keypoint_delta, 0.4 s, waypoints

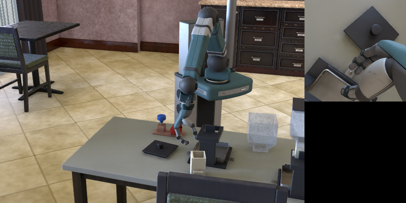R 162 793 1595, 50 79 -35, -77 59 23, 36, tips 15 21 124, 24 72 125, 7 72 125. Base. Camera 1585, 0 36 93, 100 1 0

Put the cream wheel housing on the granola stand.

R461477413508499508496502498t500499500i500501500m500501500 B500500500
